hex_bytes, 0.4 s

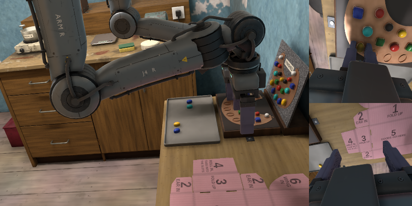R 157 408 630, 0 100 0, -7 0 -100, 94. L 207 561 1017, 0 100 0, -7 0 -100, 21. Base. Camera 609, -6 48 88, 99 13 0

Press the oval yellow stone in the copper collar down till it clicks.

8008008008008008000008028007BE800800800C97800800800
